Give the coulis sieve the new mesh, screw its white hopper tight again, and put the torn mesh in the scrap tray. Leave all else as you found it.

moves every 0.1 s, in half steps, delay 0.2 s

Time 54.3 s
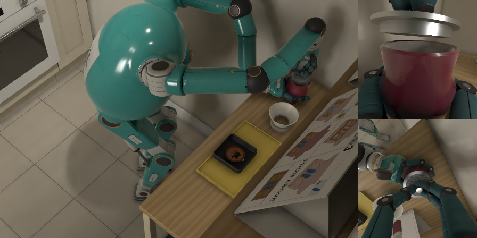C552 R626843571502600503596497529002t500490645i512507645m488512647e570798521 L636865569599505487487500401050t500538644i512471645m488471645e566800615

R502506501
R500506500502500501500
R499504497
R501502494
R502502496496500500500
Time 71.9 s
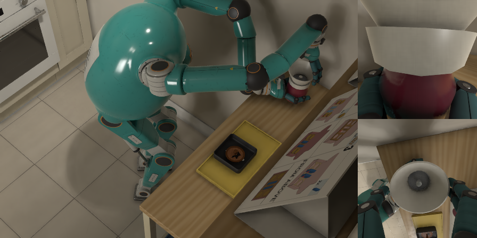C552 R627840571500600500574500433119t500431645i512567646m488568647e570795524 L636865570600505494494500400050t500538644i512471645m488471645e565801613

R500500500500394500500e498496499 L500502500500506500500
R500500500500406500500 L500502500500504500500
R500500500500420500500 L500500500499504502500
R500500500500436500500
R500500500500454500500 L500500500500502500500
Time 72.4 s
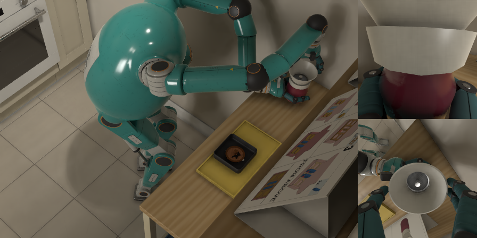C552 R627840571500600500597500525119t500431645i512567646m488568647e570796524 L636865569599505489489500401050t500538644i512471645m488471645e565800614

R500500500500476500500
hold
hold
R500500500500502500500t500504500i500495500m500496500
R500500500500504500500t500512500i500488500m500488500 Li500514498m500516496
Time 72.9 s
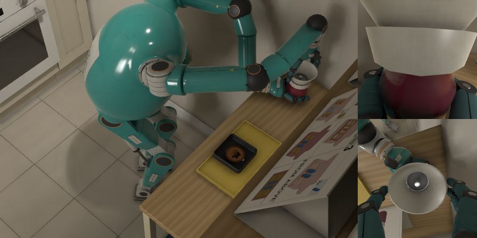C552 R627840571500600500581500558119t500431645i512567646m488568647e570796524 L636865569599505487487500401050t500538644i512471645m488471645e566799615

R500498500500506500500i500488500m500488500
R500498500500508500500t500509500i500488500m500489500
R500498500500512500500t500496500i500499500m500500501
R500498500500518500500t500505502i500494501m500494501
R500498500500530500500t500518503i500487502m500486502
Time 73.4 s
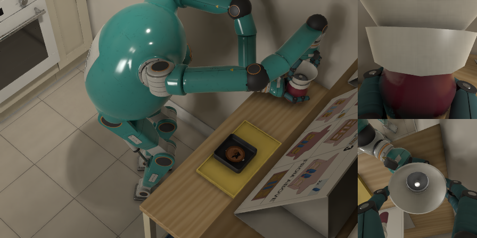C552 R627840571500600500584500554099t500440645i512556646m488557646e570796524 L636865569599505487487500401050t500538644i512471645m488471645e566799615

R501500498500544500500t500527502i500481501m500479501 L500500500500498500500
R501500498501562498500 L500502500500496500500
R501500498501578498500t500529500i500478500m500477500
R501500498500590500500 L502502501499494502500
R501500498500600500500t500528500 L502502501499492502500
